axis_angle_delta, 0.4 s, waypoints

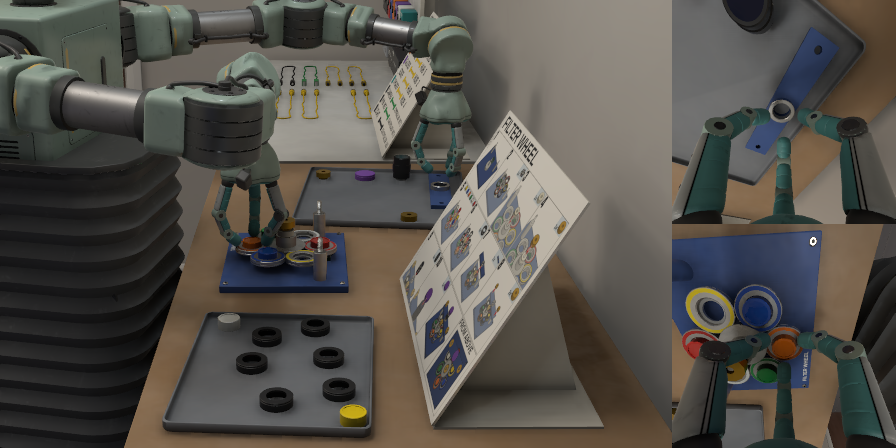R 361 -3 51, 0 0 -100, -94 35 0, 38, tips 0 -26 146, 23 13 146, -24 14 146. L 622 423 57, 0 0 -100, 40 92 0, 37, tips 0 27 147, 23 -13 146, -22 -13 146. Base. Camera 753 -1381 573, -17 93 -33, 98 19 1

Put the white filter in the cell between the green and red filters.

right position: 0.5 -3.5 2.0; rotation: 0.00 -0.01 1.00 28.0; gripper: 3.6; thumb: 0.0 0.0 0.0; index: 0.0 0.0 0.1; middle: 0.1 -0.1 0.1
left position: 0.0 0.0 0.0; rotation: 1.00 -0.02 0.06 0.1; gripper: 3.7; thumb: 0.0 0.0 0.0; index: 0.0 0.0 0.0; middle: 0.0 0.0 0.0
base: 0.0 0.0 0.0
